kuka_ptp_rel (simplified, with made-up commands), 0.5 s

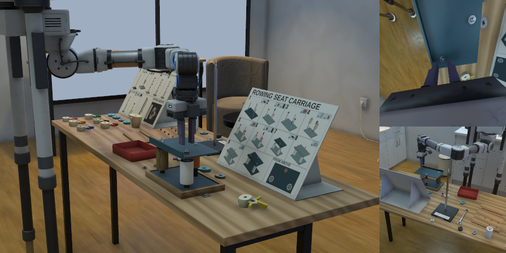R joints 19 91 88 96 88 93 152, 445 -489 165, 0 1 -100, 100 3 0, 22. Torso joints 603. Base. Camera -299 -1731 539, 51 83 -23, 85 -52 0

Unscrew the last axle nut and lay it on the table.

PTP_REL {A1 0.14, A2 -1.77, A3 2.19, A4 0.08, A5 2.02, A6 -1.98, A7 -0.90}
